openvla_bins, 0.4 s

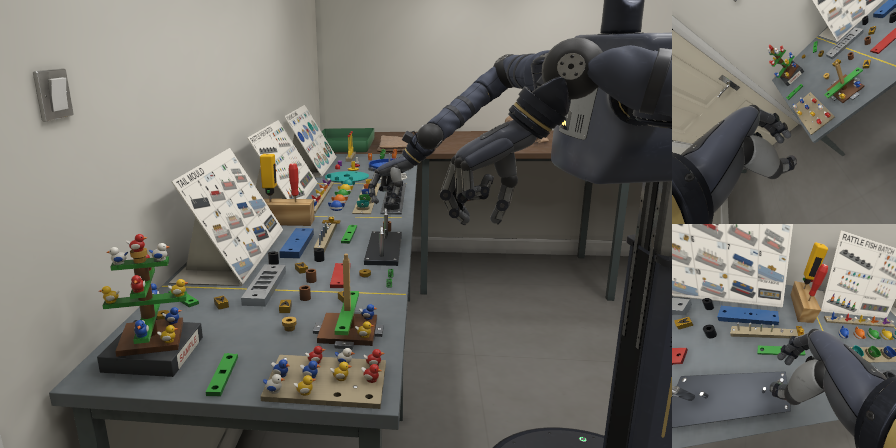R 137 -71 1649, -17 98 -1, -83 -14 54, 37, tips 15 21 125, 23 73 126, 6 73 126, -10 40 67, -21 39 60. L 203 -15 804, 4 95 31, 97 4 -25, 28, tips 14 -25 125, 23 -68 125, 6 -68 125, -10 -40 66, -21 -39 60. Base. Camera 1374, -3 -95 -31

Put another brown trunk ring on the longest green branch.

141 132 193 128 141 132 97 128 128 128 128 128 128 128 128 128 128 128 128 128 128 128 128 128 128 128 128 128 74 128 128 128 128 128 128 128 128 128 128 128 128 128 128 128 128 128 128
